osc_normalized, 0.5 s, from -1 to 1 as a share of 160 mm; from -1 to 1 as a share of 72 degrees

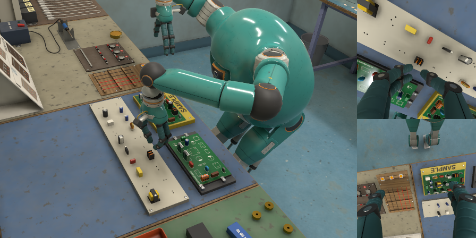R 362 -86 207, 0 0 -100, 0 100 0, 126, tips 0 -75 146, 12 74 147, -12 74 147. L 518 287 72, -2 2 -100, 50 -86 -3, 15, tips 0 17 146, 12 -15 147, -12 -15 147. Base. Camera 802 1104 834, -32 -72 -61, -93 37 5

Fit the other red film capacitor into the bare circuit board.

[0.000, 0.000, 0.000, 0.000, 0.000, 0.000, -1.00, 0.000, 0.000, 0.000, 0.000, 0.000, 0.000, 0.000, 0.000, 0.000, 0.391, 0.039, -0.147, 0.001, 0.002, -0.294, 0.76, 0.000, 0.000, 0.000, 0.000, 0.000, 0.000, 0.000, 0.000, 0.000, 0.000, 0.000, 0.000]
